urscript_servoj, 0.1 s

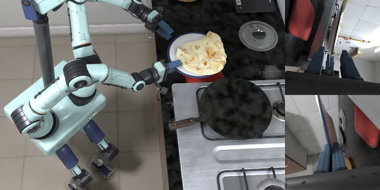R joints -75 55 -17 95 162 38 99, 221 453 161, 29 95 -12, -3 -12 -99, 9. L joints -15 -55 -83 115 44 54 148, 82 554 169, 99 -3 -12, 12 -1 99, 39. Torso joints 252. Camera 788 -464 1617, -34 40 -85, 75 67 2
servoj([-1.3067, 0.9601, -0.3034, 1.6509, 2.8289, 0.6697, 1.7346]) # right
rq_move(232) # right
servoj([-0.2609, -0.9577, -1.4472, 2.0007, 0.7598, 0.9421, 2.5755]) # left
rq_move(150) # left
set_torso([0.252])

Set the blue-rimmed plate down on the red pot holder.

servoj([-1.3057, 0.9649, -0.3046, 1.6554, 2.8363, 0.7025, 1.7287]) # right
rq_move(255) # right
servoj([-0.3112, -0.9464, -1.4351, 2.0195, 0.7962, 0.8755, 2.5534]) # left
rq_move(159) # left
